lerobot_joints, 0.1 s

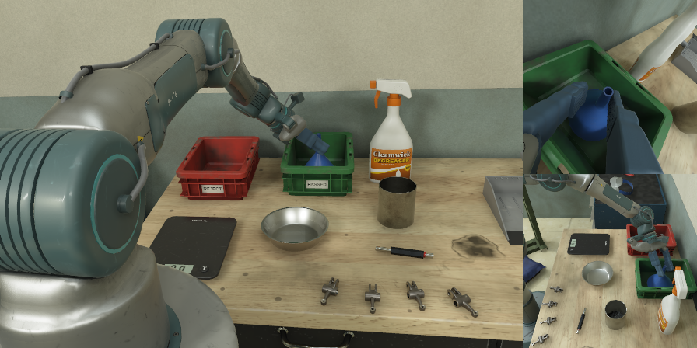R joints -42 80 44 -62 46 -84, 757 449 94, 71 -21 -67, -23 -97 6, 36. Torso joints 381. Camera -25 -401 600, 51 74 -45, 80 -59 -6
{"j1.pos": -42.3, "j2.pos": 79.6, "j3.pos": 44.3, "j4.pos": -61.7, "j5.pos": 45.9, "j6.pos": -84.2, "grip.pos": 40, "t1.pos": 380.8}

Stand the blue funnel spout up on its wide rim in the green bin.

{"j1.pos": -43.3, "j2.pos": 74.7, "j3.pos": 51.4, "j4.pos": -63.3, "j5.pos": 45.6, "j6.pos": -81.0, "grip.pos": 85, "t1.pos": 381.0}
